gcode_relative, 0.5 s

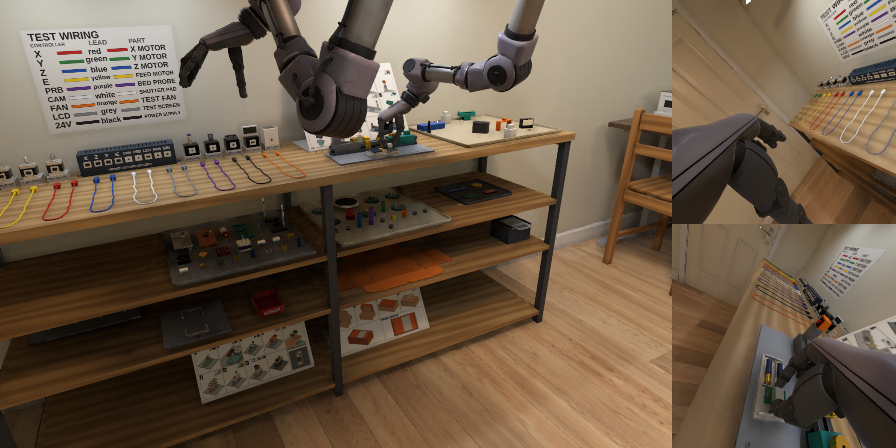R 523 -293 893, 2 6 -100, 68 73 5, 3, tips 14 34 124, 22 60 125, 5 45 63, -12 42 56, -28 39 51. L 472 334 1141, 12 23 -97, -62 -74 -25, 96, tips 15 12 123, 26 -105 124, 5 -106 125, -16 -106 122, -40 -102 103. Base. Camera -418 825 1236, 68 -62 -39, -69 -72 -5

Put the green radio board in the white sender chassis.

T1 G91 G1 X0.5 Y0.1 Z-5.8 A0.0 B0.0 C0.0 S0.0
